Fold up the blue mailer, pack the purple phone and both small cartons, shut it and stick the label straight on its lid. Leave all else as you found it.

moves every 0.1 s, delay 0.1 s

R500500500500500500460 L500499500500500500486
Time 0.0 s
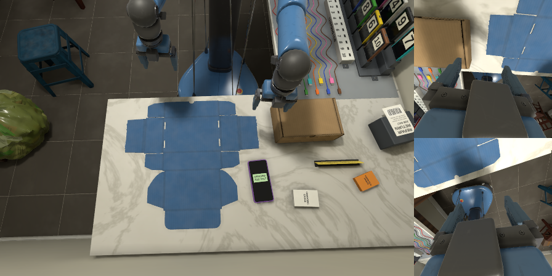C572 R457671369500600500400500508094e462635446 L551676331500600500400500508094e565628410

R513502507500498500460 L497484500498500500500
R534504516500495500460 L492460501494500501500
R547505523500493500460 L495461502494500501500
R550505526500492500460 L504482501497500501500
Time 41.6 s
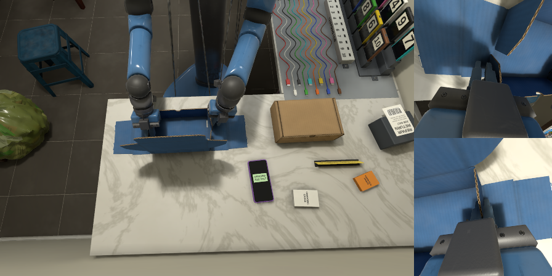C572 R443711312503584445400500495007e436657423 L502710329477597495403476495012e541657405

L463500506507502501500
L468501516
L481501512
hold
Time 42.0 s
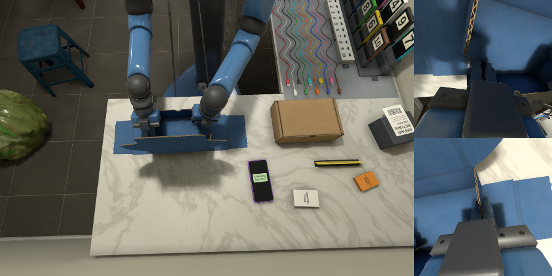C572 R443711312503584445400500495007e437657423 L487710333476597504403476495012e538657401

L499501499
hold
L502499497501500500496
L512486490500500500500
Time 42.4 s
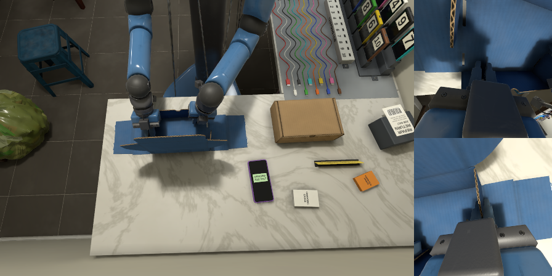C572 R443711312503584445400500495007e436657423 L487710333475597503403476495012e538657401

L523471483499500500496
L528463485497500499497
L529464490495499497497
L533475494493499492500
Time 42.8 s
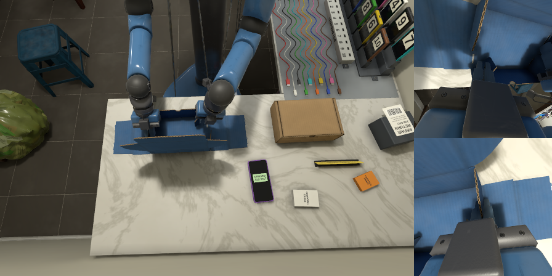C572 R443711312503584445400500495007e436657423 L495699328475597501403476495006e539657400

L538488495492499487500
L542500495494500485500
L545508494497501486500
L546515493501502491500
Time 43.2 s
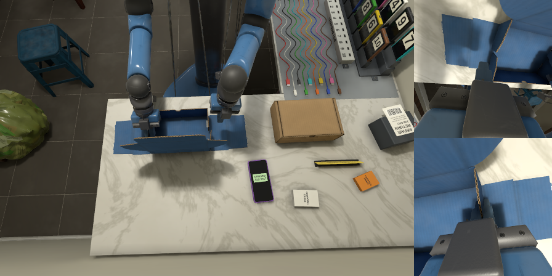C572 R443711312503584445400500495007e436657423 L512692327491599490401491496000e541657404

L546520493504503495500
L544523493506504498500
L540525494507505499500
L530528495505503499500
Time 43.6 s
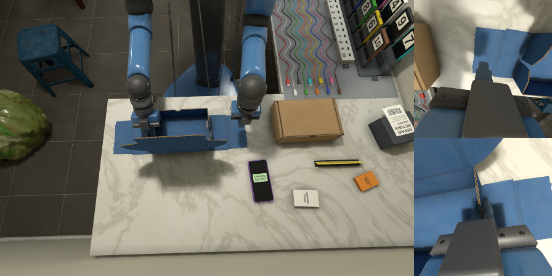C572 R443711312503584445400500495007e436657423 L532699324499600495400499500000e541657405

L518529496503502499500
L508524498
L501518499
L497513499
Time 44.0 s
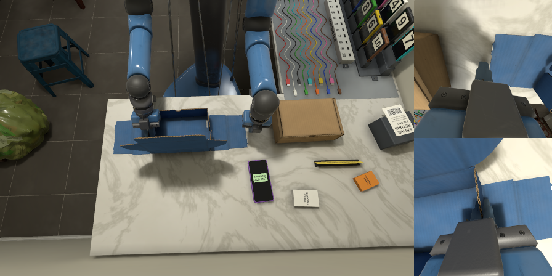C572 R443711312503584445400500495007e436657423 L541711323500600500400500504000e541657403

L495509498
L494505498
L491504498
L490504497
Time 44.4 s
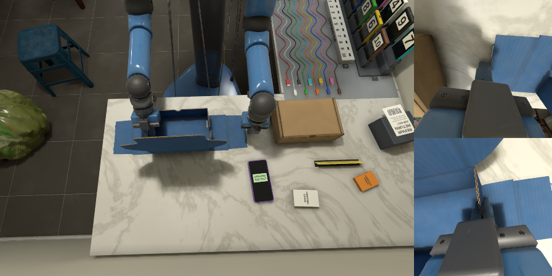C572 R443711312503584445400500495007e437657423 L540714324500600500400501504000e541657403

L491503497500500501500
L493503498497500501500
L494502498493500501500
L494501498488499501500
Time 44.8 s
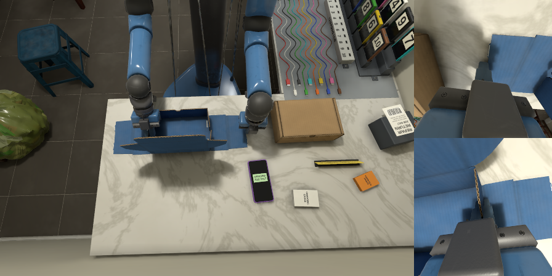C572 R443711312503584445400500494007e437657423 L539714323501600497400501503000e541657406

L494500498484498501500
L493500498485493504500
L492500498488490509500
L492499498492492516500
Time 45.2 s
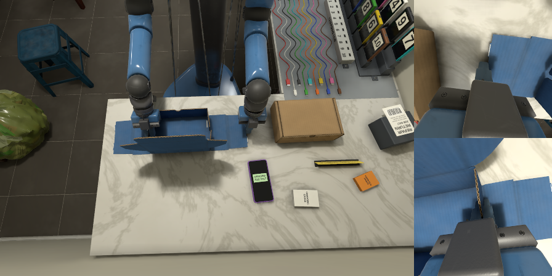C572 R443711312503584445400500494007e437657423 L539713324501597478400501497000e542657416

L492497498494496522500
L492496497496499524500
L492494497497501524500
L492494497496503524500
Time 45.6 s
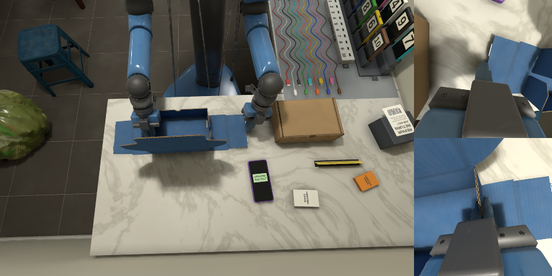C572 R443711312503584445400500494007e436657423 L537711324473591468405469491000e539656420

L491492497496503523500
L487480497501504517500
L483468497506505510500
L479464497508505504500
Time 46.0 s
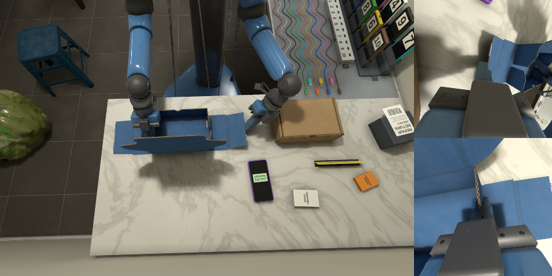C572 R443711312503584445400500494007e436657423 L535706323449580468416445496000e538656417

L476466497507505501500
L470473497505504501500
L465479496
L463482496
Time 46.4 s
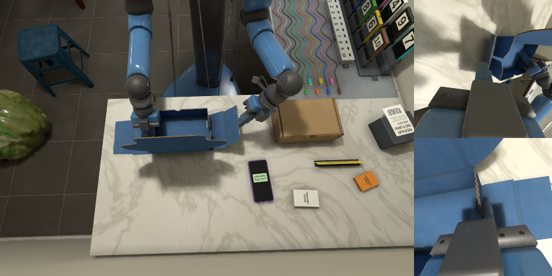C572 R443711312503584445400500495007e436657423 L523690323445581479418443496000e541657412

L462483497
L461487496
L460491496
L460494496500500500500
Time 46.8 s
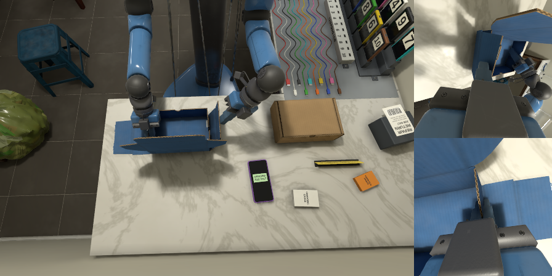C572 R443711312503584445400500495007e436657423 L508684322445581479418443496000e541657411

L460499495500500499500
L464510493498498494500
L471520491495497490500
L480524489493496487500
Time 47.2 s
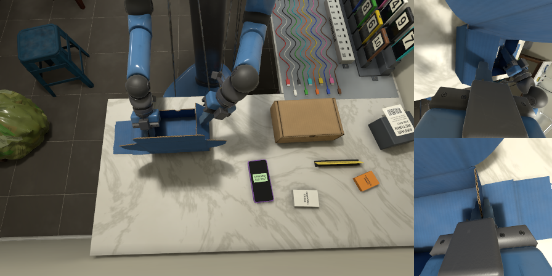C572 R443711312503584445400500494007e436657423 L490685320451584476414449496000e542657407

L489524489492496485500
L496522489492496484500
L500521489492497484500
L502521491492498484500
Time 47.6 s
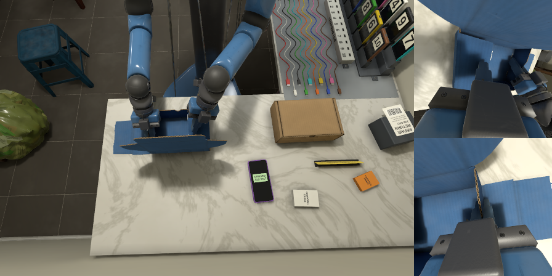C572 R443711312503584445400500495007e436657423 L485695317473589464405469495000e540657405

L504520493493498485500
L503513495495499491500
hold
hold
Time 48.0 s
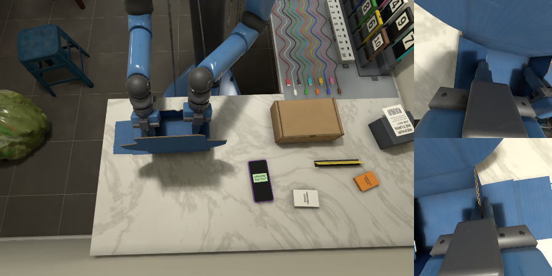C572 R443711312503584445400500495007e436657423 L486700315489589455401485496000e540657405

L501502497501500500500
hold
hold
hold
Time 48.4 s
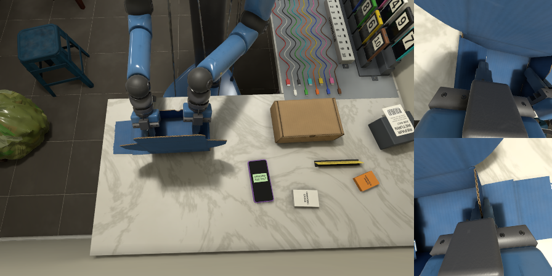C572 R443711312503584445400500495007e436657423 L487700315489589455401486496000e540657405

R500512499 L505509496498499493500
R500513499 L509515495495499486500
R500514499 L511519494495500484500
L512520495496500484500
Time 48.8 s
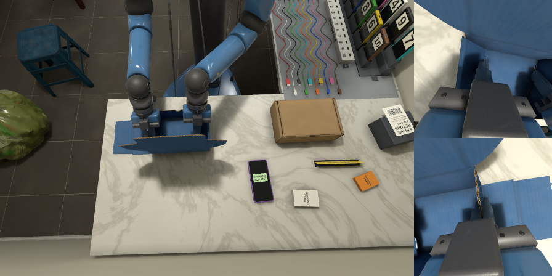C572 R443711312503584445400500495007e436657423 L489703314499588452400496495000e539657404

L512513496496500485500
R498514499 L512504498495501486500
R497514499 L512500498493502488500
R496514499 L513499498492502491500
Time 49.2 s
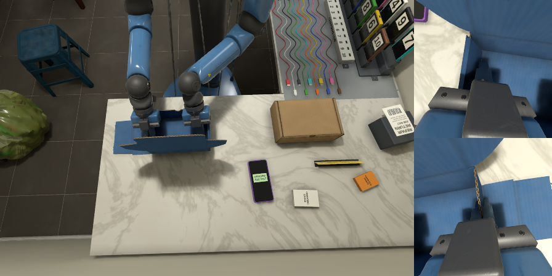C572 R443711312503584445400500495007e436657423 L493708314517582445402518495000e538657403

R495515499 L512497498492501495500
R494515499 L510496498492501497500
L510497499493501497500
L510498499494501498500
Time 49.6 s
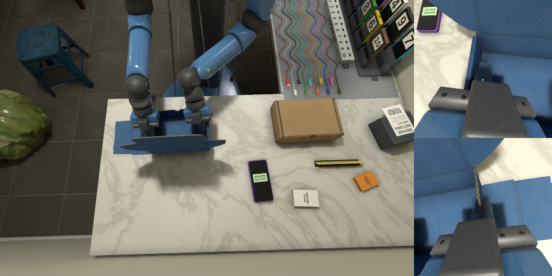C572 R443711312505583445400502494007e436657423 L496706313521573435403524496000e541657406

L509504498495501498500
L510510498
L509514498
L509518498
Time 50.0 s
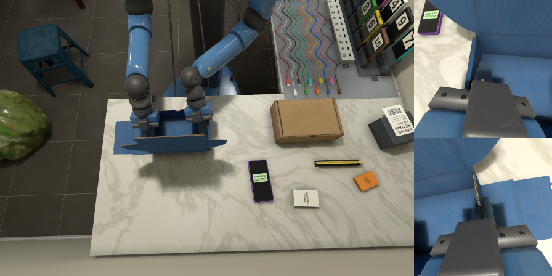C572 R443711312504583445400501495007e436657423 L496707314520570431403524497000e542657408

L509518498
L510518498
hold
hold
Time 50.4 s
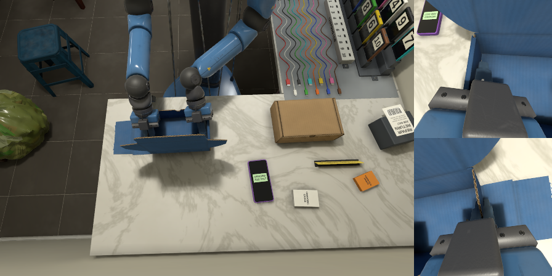C572 R443711312504583445400501495007e436657422 L496707314520569431403525497000e542657407

hold
hold
hold
hold
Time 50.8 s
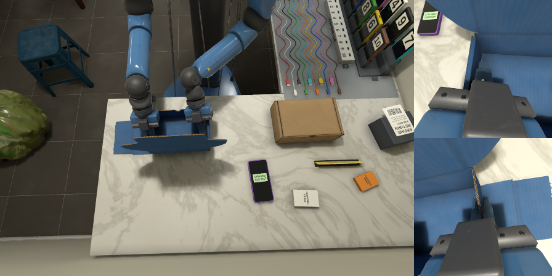C572 R443711312504583445400501495007e436657423 L496708314520569431403525497000e542657407

hold
hold
hold
R498513500501500501505 L502506499502497503500
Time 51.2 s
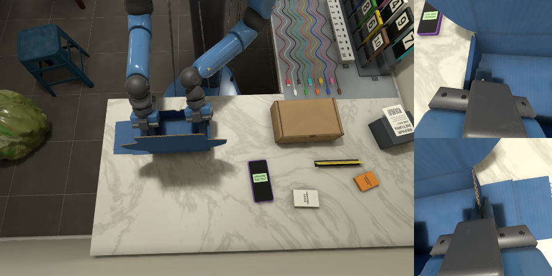C572 R443711312504583445400501495007e436657423 L496708314520569431403525497000e542657407

R501512500 L495497499505496507500
R502511500 L492493496507497510500
L490492492510498511500
L492497491513498511500
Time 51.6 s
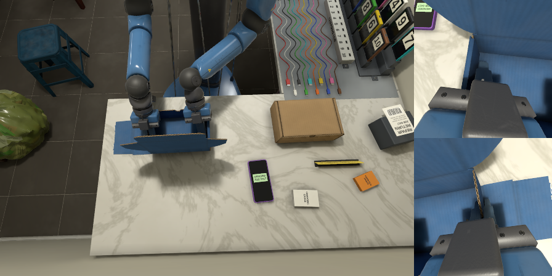C572 R443711312503584445400500495010e436657423 L493706313514578439401515496000e540657405

L493500490514498510500
L495503493515499508500
R501510500 L495504497516499506500
R501502500 L495505501517499504500
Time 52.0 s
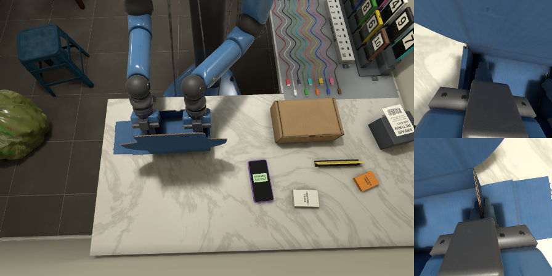C572 R443711312503584445400500495010e436657423 L491706310504591458400502495000e535656398

R501490501 L496506504517500503500
R500474504505500500500 L498509503514500502500
R498461507511500500500 L500512502510500500500
R496457508515500501500 L501512501505500500500
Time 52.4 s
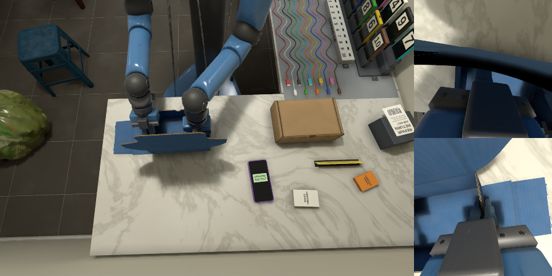C572 R443704313503587451400500495012e437657421 L489709311501598480400500495000e531655390

R495460506516500501500 L500511500
R496476503511500501500 L500512500
R498492501 L500512500
L500512500
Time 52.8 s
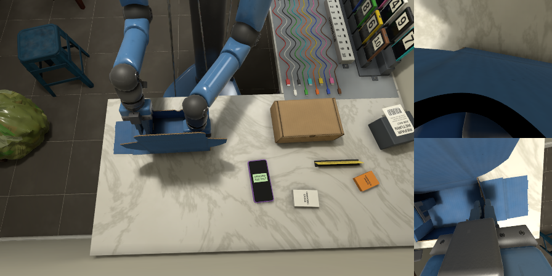C572 R442690315502594466400500495012e437655412 L489712311501598482400500495000e531655390

R499501498
L500513500
hold
hold
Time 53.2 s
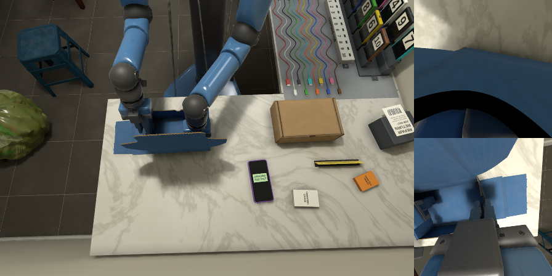C572 R442690316502594467400500495012e437655412 L489712311501598482400500495000e531655389

hold
hold
R499501497
hold
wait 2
